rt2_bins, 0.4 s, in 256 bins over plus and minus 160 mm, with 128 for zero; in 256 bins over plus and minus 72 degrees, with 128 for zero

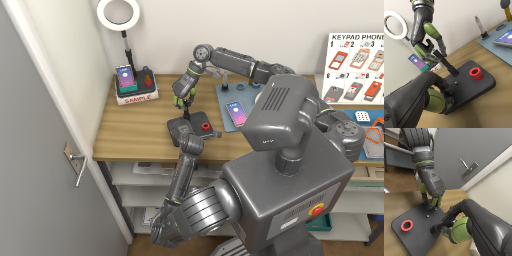R 562 29 110, 0 0 -100, -18 98 1, 10, tips 16 35 123, 24 57 125, 6 63 125, -9 40 60, -21 39 54. L 482 81 32, 30 -4 -95, -95 13 -30, 3, tips 16 -39 123, 24 -56 125, 6 -56 125, -10 -40 66, -22 -39 60. Base. Camera -313 385 1148, 57 -24 -78, -45 -89 -5

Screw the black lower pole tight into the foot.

0 127 129 129 127 128 69 255 128 129 128 128 128 128 128 128 128 128 129 127 127 129 126 128 128 128 128 128 128 190 127 127 128 128 128 128 128 128 128 128 128 128 128 128 128 128 128 128
